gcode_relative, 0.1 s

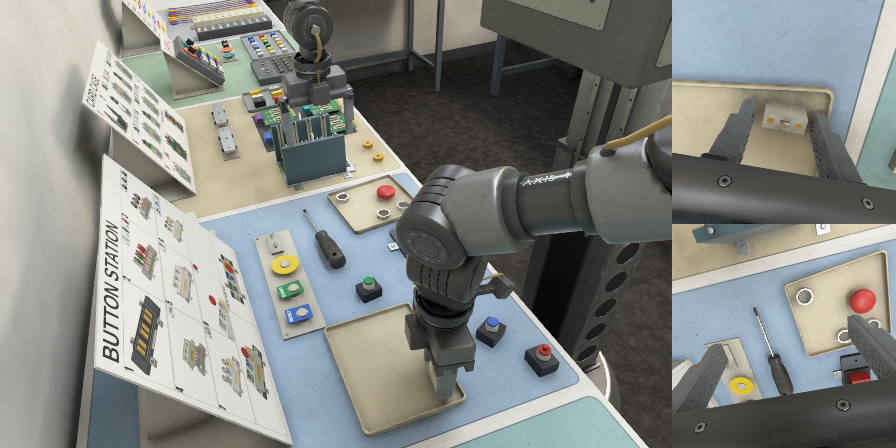R 467 -196 171, 0 0 -100, -100 7 0, 110. L 485 287 30, 0 0 -100, 24 97 0, 50. Base. Camera 723 616 617, -25 -74 -62, -92 37 -8

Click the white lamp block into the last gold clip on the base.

T2 G91 G1 X0.0 Y0.0 Z0.0 A0.0 B0.0 C0.0 S22.8
